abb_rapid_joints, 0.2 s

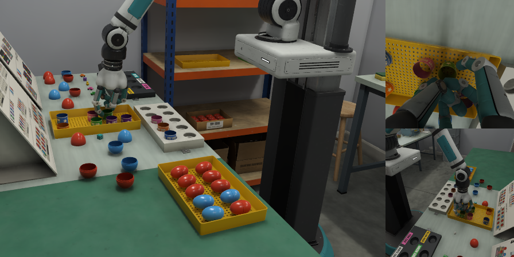R joints 3 47 97 -8 31 -134, 635 -49 36, 8 -8 -99, -74 66 -12, 20, tips 0 29 98, 31 -10 147, 5 -12 115, -6 -11 115, -31 -10 147. Torso joints 714. Camera 815 1249 527, -32 -86 -39, -94 33 5
MoveAbsJ [3.1,47.1,97.3,-8.3,30.8,-134.2], vmax, fine, tool0;
g_MoveTo 20.2;
Set_thumb [0.0,28.9,98.4];
Set_index [31.1,-9.7,146.9];
Set_middle [5.3,-11.8,114.7];
Set_ring [-5.7,-11.1,115.3];
Set_little [-30.6,-10.1,146.6];
Set_torso [713.8];

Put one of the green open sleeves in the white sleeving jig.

MoveAbsJ [3.1,47.8,97.1,-8.5,30.1,-133.9], vmax, fine, tool0;
g_MoveTo 22.3;
Set_thumb [0.0,28.0,100.2];
Set_index [31.3,-8.9,147.5];
Set_middle [-7.7,-12.9,101.6];
Set_ring [7.5,-13.1,103.0];
Set_little [-30.7,-10.3,146.5];
